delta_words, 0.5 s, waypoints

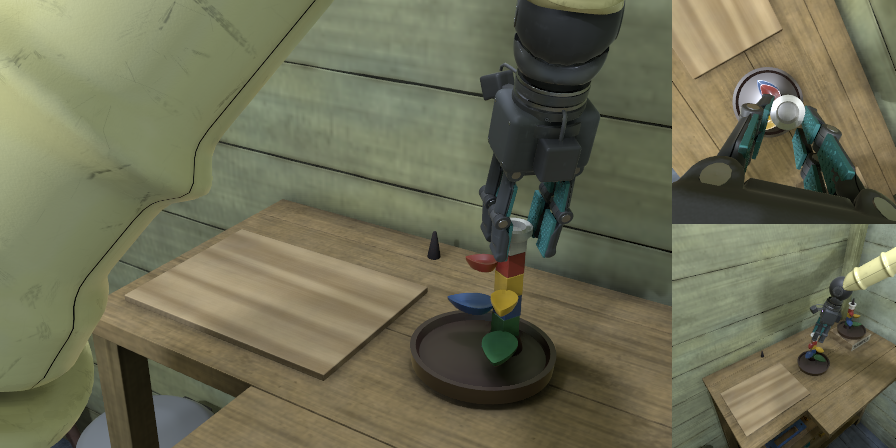R 173 368 753, -5 97 24, 98 1 17, 35. Camera 1331, -1 43 90, 100 2 0

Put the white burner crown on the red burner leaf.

R right 0 tipaway 0 open 18
